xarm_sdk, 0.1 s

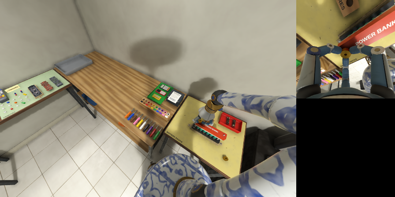R 451 98 892, 1 0 -100, -92 -40 0, 23, tips 0 -19 133, 17 10 133, -17 10 134. Base. Camera 2 197 1505, 51 38 -77, 59 -81 0
arm.set_servo_cartesian([451.2, 97.7, 892.2, -179.8, -0.2, -66.2])
arm.set_gripper_position(136)
arm.move_thumb(0.0, -19.5, 133.4)
arm.move_index(17.0, 9.5, 133.3)
arm.move_middle(-16.6, 9.7, 133.5)
base.move(0.0, 0.0, 0.0)

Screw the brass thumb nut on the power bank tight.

arm.set_servo_cartesian([450.4, 97.3, 891.7, -179.8, -0.2, -71.7])
arm.set_gripper_position(40)
arm.move_thumb(0.0, -16.5, 130.4)
arm.move_index(11.0, 6.6, 129.3)
arm.move_middle(-10.6, 6.7, 129.5)
base.move(-0.1, 0.0, 0.0)
